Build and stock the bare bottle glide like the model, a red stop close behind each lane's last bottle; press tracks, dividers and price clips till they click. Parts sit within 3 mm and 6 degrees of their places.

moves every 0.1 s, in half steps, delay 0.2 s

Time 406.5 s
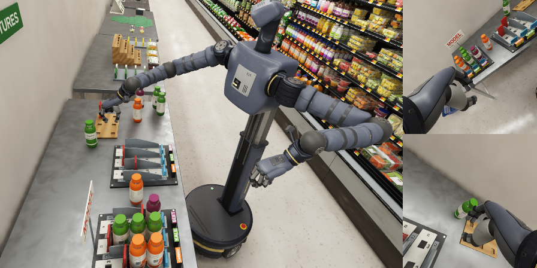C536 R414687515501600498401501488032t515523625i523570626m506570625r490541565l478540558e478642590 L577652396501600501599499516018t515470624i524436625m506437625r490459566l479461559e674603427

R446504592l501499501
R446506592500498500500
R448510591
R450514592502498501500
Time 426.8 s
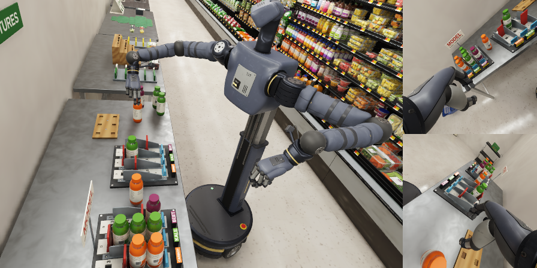C536 R438679559500600500525500403060t515509624i524584625m506584626r490540566l479539560e490622630 L577652396501600501599499516018t515470624i524436625m506437625r490459566l479461559e674603427

R491520579502496501500
R494526552
R497528527501498498500
R499520508
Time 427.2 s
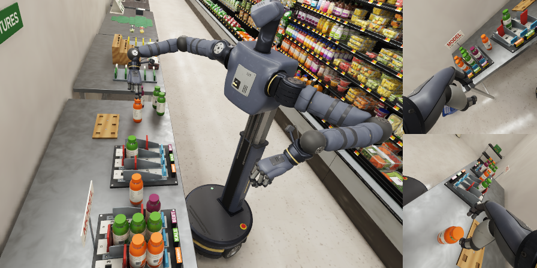C536 R436682575499600500528500404060t515509624i524584625m506584626r490540566l479539560e494618634 L577652396501600500599499516018t515470624i524436625m506437625r490459566l479461559e674603427

R501510503
hold
hold
hold
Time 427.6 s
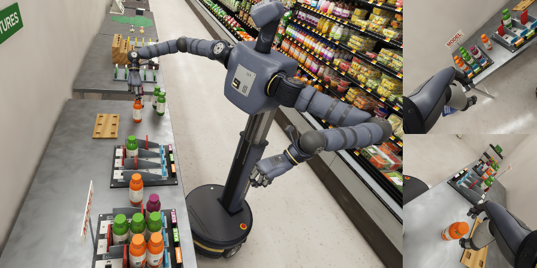C536 R436685577500600500528500404060t515509624i524584625m506584626r490540566l479539560e493619634 L577652396501600500599499516018t515470624i524436625m506437625r490459566l479461559e674603427

hold
R499520497t500504500i500496500m500495500
R499540497t500512500i500488500m500488500
R499542497500498500500t500512500i500488500m500488500e492518488
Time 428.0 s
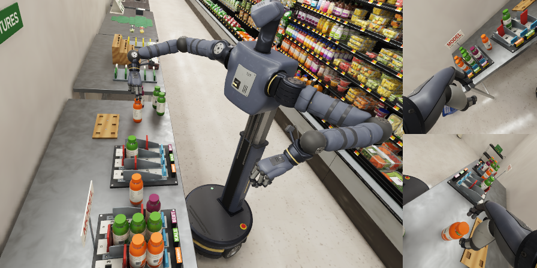C536 R436687576500600500528500404059t515510624i524583625m506584626r490540566l479539560e493620633 L577652396501600500599499516018t515470624i524436625m506437625r490459566l479461559e674603427

R498530499t500511500i500488500m500487500e495510491
R500514500t500510500i500494500m500494500
R502506501t500498500i500499500m500494500
Rt501509498i499494499m500496498r500500499l500500499
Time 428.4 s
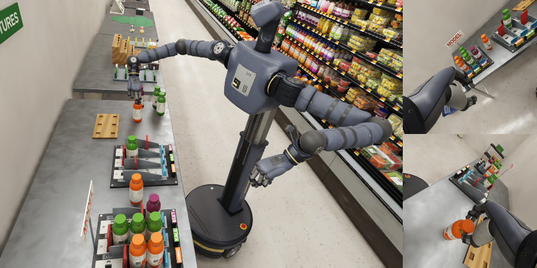C536 R436693576500600500529500404034t515521625i524570626m506569626r490540566l479539560e493622632 L577652396501600500599499516018t515470624i524436625m506437625r490459566l479461559e674603427

Rt502521494i498488497m500490496r500500497l500500497
Rt503532490i498484496m499487494
Rt503530490r500500497
Rt503531490i498483495m499484494r500500497l501500498
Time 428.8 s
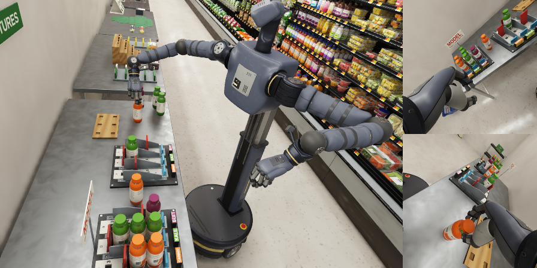C536 R436693576500600500529500404032t515522624i524569625m506568625r490540563l479539557e493622632 L577652396501600500599499516018t515470624i524436625m506437625r490459566l479461559e674603427

Rl501501498
Ri497483495r500500497l501501498
Rr500500497l500500498
hold
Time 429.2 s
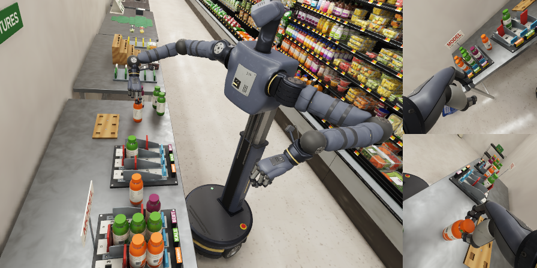C536 R436693576500600500529500404030t515523624i525569625m505567625r490540560l479540555e493622632 L577652396501600500599499516018t515470624i524436625m506437625r490459566l479461559e674603427

Rr500501497l500500498
R501498498
R501476498500502500500
R499446497500508500500t502528491i497485495m501487495r499501499l500501499
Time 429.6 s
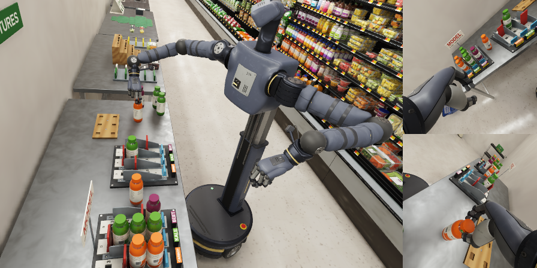C536 R436693576500600500529500404030t515523624i524569626m505567625r491541557l479540553e493622632 L577652396501600500599499516018t515470624i524436625m506437625r490459566l479461559e674603427

R500412496500518500500t503529490i497484495l500501499
R505394489500528500500t503531490i497483495m500486494r499501499
R510392478500536500500r500502499l500501499
R513404466500538500500
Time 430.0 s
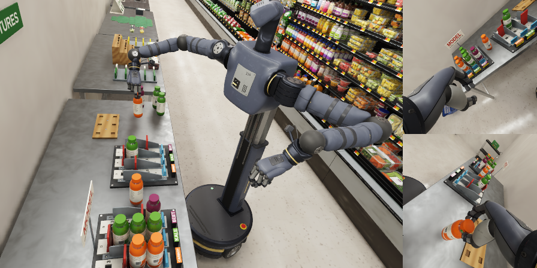C536 R436678575500600500517500401030t515523624i524569625m506567625r490542556l478541552e495613637 L577652396501600500599499516018t515470624i524436625m506437625r490459566l479461559e674603427

R515422452500538500500
R517438438498538499500
R522458422498538499500
R526474408500538500500
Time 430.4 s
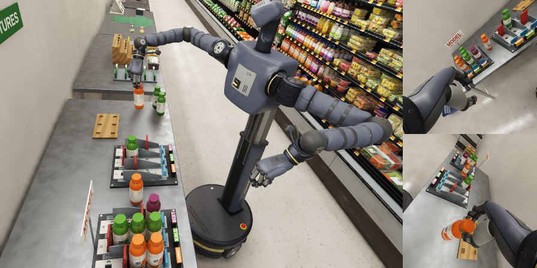C536 R439661565500600500489500401030t515523624i524569626m505567625r490543555l478542551e499603640 L577652396501600500599499516018t515470624i524436625m506437625r490459566l479461559e674603427

R530484399500538500500
R533488397498540499500
R534488395498540499500
R534486395498538499500e450566436
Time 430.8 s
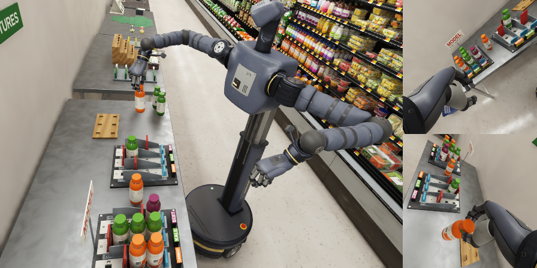C536 R446657545500600501462501407030t515523624i524569626m505567625r490543555l478542551e494612636 L577652396501600500599499516018t515470624i524436625m506437625r490459566l479461559e674603427

R535484397500538500500
R535484397500540500500
R535486397500540500500
R537486398500540500500
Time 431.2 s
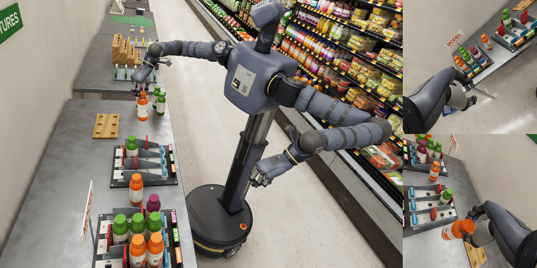C536 R453654523500600500438501422030t515523624i524569626m505567625r490543555l478542551e483626619 L577651396501600500599499516018t515470624i524436625m506437625r490459566l479461559e674603427

R535488397499538502500
R536492396499538502500
R534498395498538499500
R534500395498538499500
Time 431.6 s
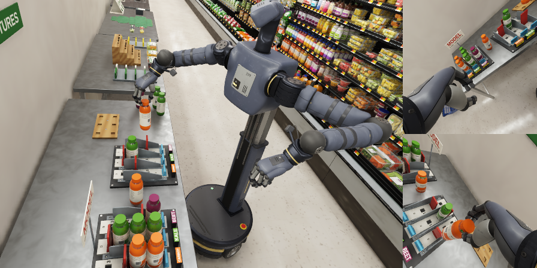C536 R460652501500600500418500442030t515523624i524569626m505567625r490543555l478542551e474635590 L577652396501600500599499516018t515470624i524436625m506437625r490459566l479461559e674603427

R531504396500538500500
R531510398500538500500e515500364
R528524403500538500500e525500380
R526538413500536500500e533504397
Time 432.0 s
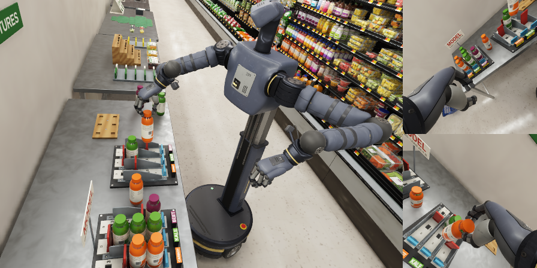C536 R467654479501600500405501468030t515523624i524569626m505567625r490543555l478542551e475637560 L577652396501600500599499516018t515470624i524436625m506437625r490459566l479461559e674603427

R521556435499532502500e526498428
R513568456499528502500e511486457
R505558478498520499500e501484478
R501538494498512499500e496486494
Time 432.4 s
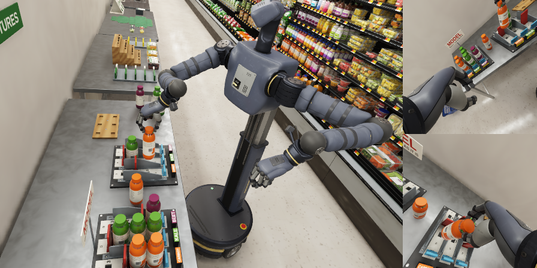C536 R471666463500600500400500492030t515523624i524569626m505567625r490543555l478542551e480636543 L577652395501600501599499516018t515470624i524436625m506437625r490459566l479461559e674603427

R502518501t502530490i498482494e494486499
R501506503e493488501
R502500501500500500500e496492500
hold
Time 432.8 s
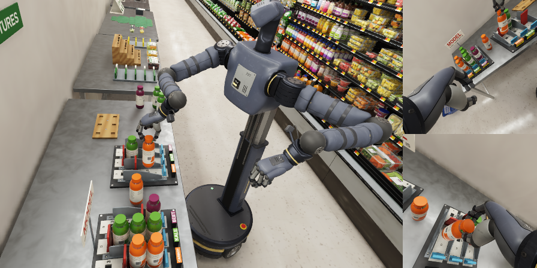C536 R471671463500600500400500497030t514523624i525569625m505568625r490543555l478542551e479634542 L577652396501600500599499516018t515470624i524436625m506437625r490459566l479461559e674603427

hold
hold
hold
hold
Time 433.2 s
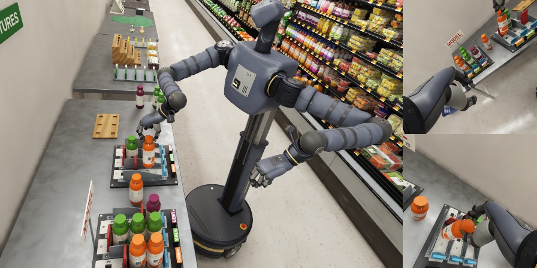C536 R471672462500600500400500497030t514523624i525568625m505568625r490543555l478542551e479633542 L577652396501600501599499516018t515470624i524436625m506437625r490459566l479461559e674603427

R501496503
hold
hold
hold
R493510501504504502500
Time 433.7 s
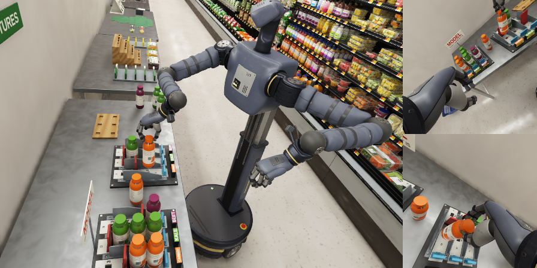C536 R471671463500600500400500497030t514523624i525568625m505568625r490543555l478542551e479633542 L577652396501600500599499516018t515470624i524436625m506437625r490459566l479461559e674603427

R488526501506508505500t505530490
R487542499
R490552498502502501500
R492548499
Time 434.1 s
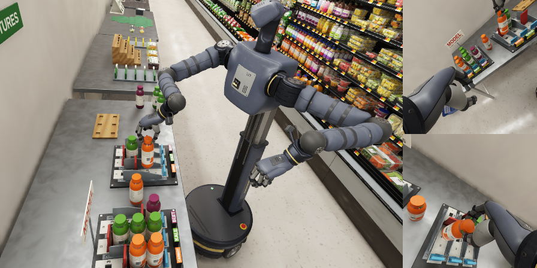C536 R470675463498600503400498501030t514523624i525568625m505567625r490543555l478542551e480635541 L577652396501600500599499516018t515470624i524436625m506437625r490459566l479461559e674603427

R493538501
R495524502
R497514501
R498508499
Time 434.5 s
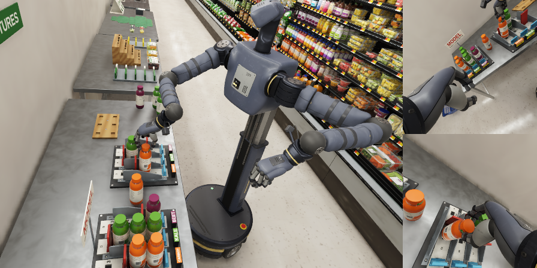C536 R468685462498600503400498501030t515523624i525569625m505567625r490543555l478542551e482639541 L577652396501600500599499516018t515470624i524436625m506437625r490459566l479461559e674603427

R500506500
hold
hold
hold
